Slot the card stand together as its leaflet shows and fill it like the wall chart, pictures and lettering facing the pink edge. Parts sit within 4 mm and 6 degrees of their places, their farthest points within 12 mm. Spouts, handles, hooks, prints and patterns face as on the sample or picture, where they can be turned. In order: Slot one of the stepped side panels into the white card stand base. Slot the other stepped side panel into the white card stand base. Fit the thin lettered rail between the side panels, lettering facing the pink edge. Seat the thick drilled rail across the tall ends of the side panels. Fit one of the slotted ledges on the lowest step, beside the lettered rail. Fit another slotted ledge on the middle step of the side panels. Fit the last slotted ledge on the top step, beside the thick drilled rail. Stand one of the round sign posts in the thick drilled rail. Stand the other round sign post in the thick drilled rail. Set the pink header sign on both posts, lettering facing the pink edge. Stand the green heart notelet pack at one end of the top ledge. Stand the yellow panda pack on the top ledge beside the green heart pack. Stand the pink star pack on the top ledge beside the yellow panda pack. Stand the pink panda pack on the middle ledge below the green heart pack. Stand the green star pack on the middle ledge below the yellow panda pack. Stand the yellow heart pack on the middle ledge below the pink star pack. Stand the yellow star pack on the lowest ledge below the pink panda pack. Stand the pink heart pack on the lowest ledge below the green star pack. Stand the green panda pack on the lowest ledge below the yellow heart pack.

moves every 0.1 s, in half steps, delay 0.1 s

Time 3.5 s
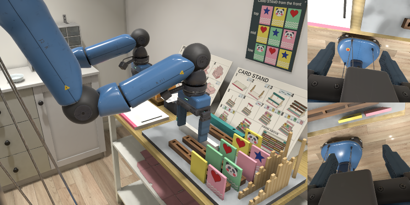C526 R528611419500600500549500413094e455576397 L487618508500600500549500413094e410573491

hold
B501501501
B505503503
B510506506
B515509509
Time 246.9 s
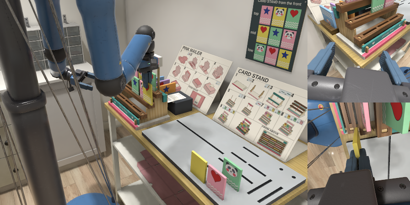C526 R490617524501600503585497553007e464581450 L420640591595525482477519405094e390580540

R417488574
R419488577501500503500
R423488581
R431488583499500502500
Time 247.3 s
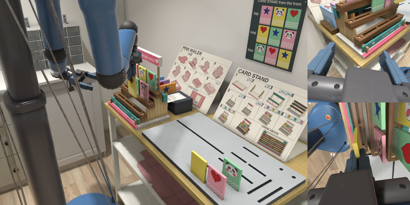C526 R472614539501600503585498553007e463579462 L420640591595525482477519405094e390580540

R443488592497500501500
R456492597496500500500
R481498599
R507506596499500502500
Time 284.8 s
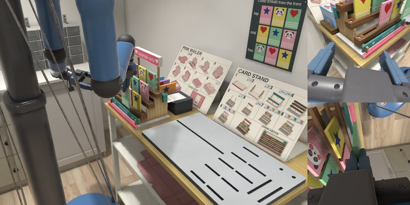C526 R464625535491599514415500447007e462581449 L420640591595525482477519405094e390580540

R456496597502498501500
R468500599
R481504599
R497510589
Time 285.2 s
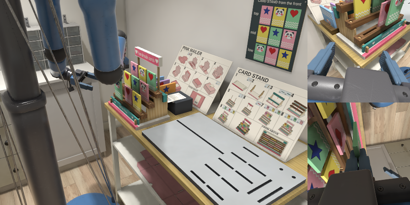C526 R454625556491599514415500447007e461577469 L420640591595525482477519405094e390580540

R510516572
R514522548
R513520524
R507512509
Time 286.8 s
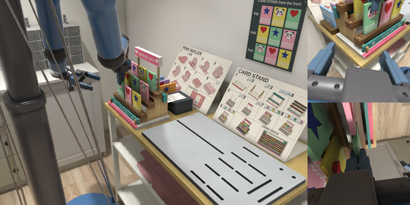C526 R456633573491598515415500447007e461570485 L420640591595525482477519405094e390580540

R500508500
R500508500
R500508500
R500506500
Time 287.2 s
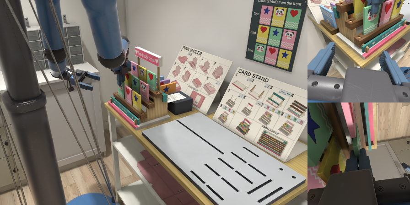C526 R456635573491598515415500447007e461569485 L420640591595525482477519405094e390580540

hold
R501500498
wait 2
R500500500
hold
R500500500500500500512
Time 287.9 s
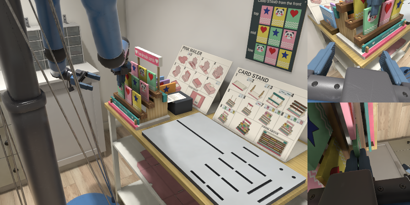C526 R456636573491598515415500447007e461569485 L420640591595525482477519405094e390580540

hold
hold
hold
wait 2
R498490499
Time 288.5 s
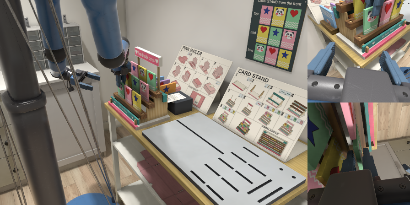C526 R456636573491598515415500447019e461569485 L420640591595525482477519405094e390580540

R498472499
R501456496 L500494500503500499500
R505442491 L497486501507500498500
R512442474 L495480509511500498500
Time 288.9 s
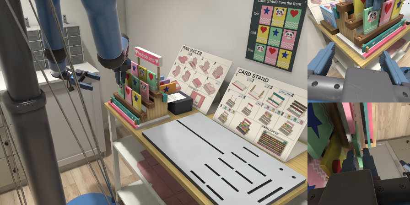C526 R456631573491598515415500447019e461570484 L420639591595525482477520405094e390580540

R524452447500502500500 L488476521518500498500
R535464423500504500521 L479480535516500497500
R542474409498506499500 L470490547504500500500
R546482404498508499540 L470504547495500502500
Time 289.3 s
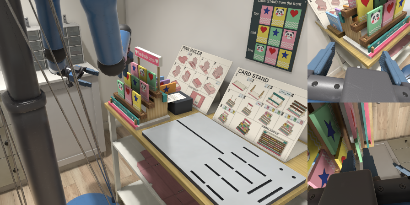C526 R461620562491598516415500448019e463575474 L417635596596525485477530407094e389580541

R547486402498510499500 L479518535486500503500
R545488401498512499537 L489524519484500503500
R547490402498514499500 L495520509489500502500
R547492400498516499500 L497512501493500502500
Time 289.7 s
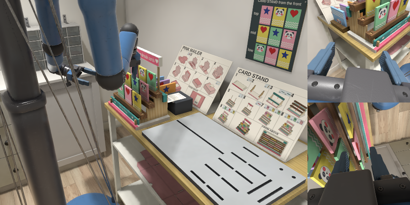C526 R471616541492598516411500455052e464580456 L412638603595525483477522405094e383576555

R548490398500516500500
R548490398500516500500
R547492400498516499500
R547492402498516499500 L500502500
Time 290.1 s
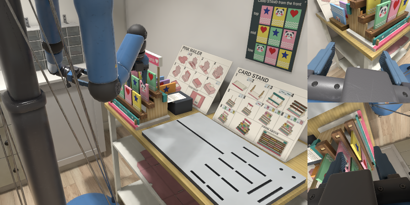C526 R481613519494598517406500466060e460582438 L412639604595525482477519405094e382575557

R547492402498514499500
R545494401498510499500
R545498400498508499500
R543506405498508499500
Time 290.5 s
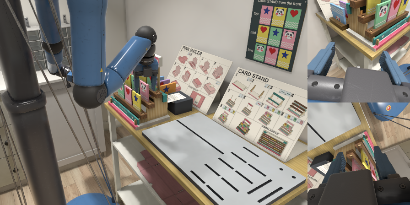C526 R490611500495598517403500475060e451580425 L412640604595525482477519405094e382575557

R539514418
R528520440
R518526464
R511522483
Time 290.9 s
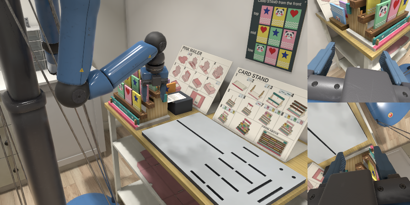C526 R499613481496598518402500479060e440578424 L412640603595525482477519405094e382575557

hold
R501502498
hold
hold
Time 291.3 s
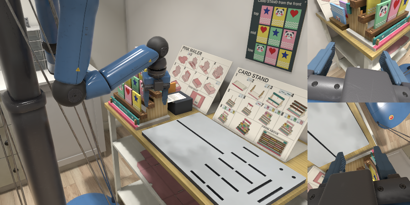C526 R501616478496599517402500479060e439577425 L412640604595525482477519405094e382575557

hold
hold
hold
hold
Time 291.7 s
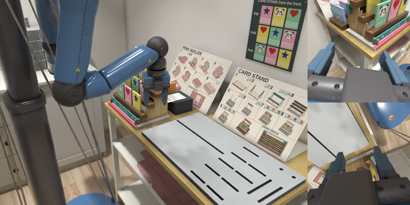C526 R501616478496599517402500479060e439577425 L412640604595525482477519405094e382575557

hold
hold
hold
hold
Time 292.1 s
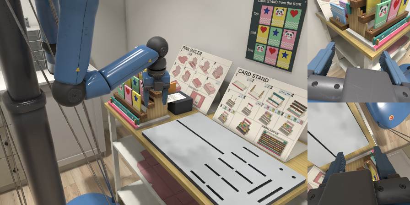C526 R501616478496599517402500479060e439577425 L412640604595525482477519405094e382575557

done
